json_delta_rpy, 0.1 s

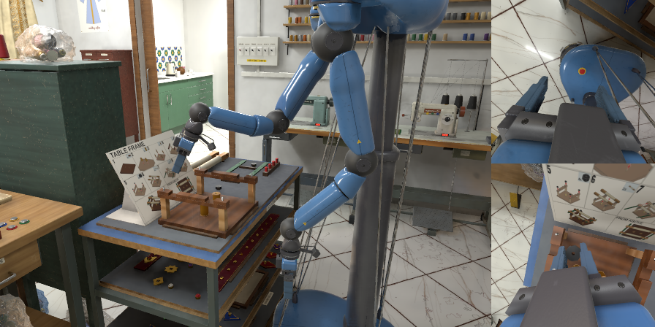R 605 84 996, 40 7 -91, 16 -99 0, 28. L 176 216 623, 0 0 -100, 0 -100 0, 94. Base. Camera 154 1357 1436, 14 -94 -30, -99 -15 0

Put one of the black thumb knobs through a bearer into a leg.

{"right": {"position": {"x": 9.6, "y": 12.2, "z": -2.3}, "rotation": {"roll": 0.3, "pitch": -0.4, "yaw": 2.2}, "grip": 0.00}}
